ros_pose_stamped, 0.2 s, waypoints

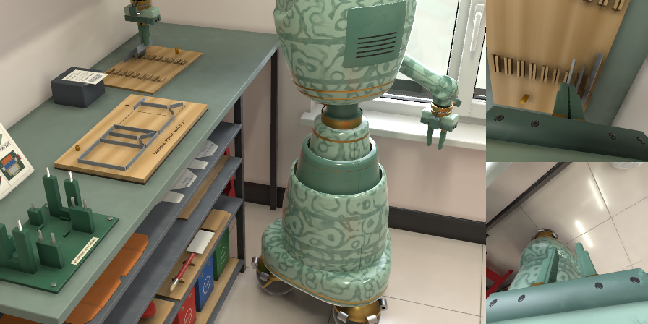R 3 -377 549, 1 1 -100, -87 -50 -1, 30. L 527 477 868, 1 0 -100, 70 71 0, 1. Base. Camera -1539 921 1652, 80 -31 -52, -37 -93 -2
right_pose: {position: {x: 0.0028, y: -0.3771, z: 0.5489}, orientation: {x: -0.866, y: 0.500, z: 0.000, w: 0.008}}
right_gripper: {position: 0.0301}
left_pose: {position: {x: 0.5269, y: 0.4773, z: 0.8677}, orientation: {x: 0.379, y: 0.925, z: 0.000, w: 0.003}}
left_gripper: {position: 0.0009}
base: {forward: 0.0000, left: 0.0000, turn_left: 0.000}

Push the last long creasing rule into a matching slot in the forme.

right_pose: {position: {x: 0.0029, y: -0.3771, z: 0.5489}, orientation: {x: -0.866, y: 0.500, z: 0.000, w: 0.007}}
left_pose: {position: {x: 0.5271, y: 0.4774, z: 0.8671}, orientation: {x: 0.379, y: 0.925, z: 0.000, w: 0.002}}
left_gripper: {position: 0.0000}
base: {forward: 0.0000, left: -0.0001, turn_left: 0.000}
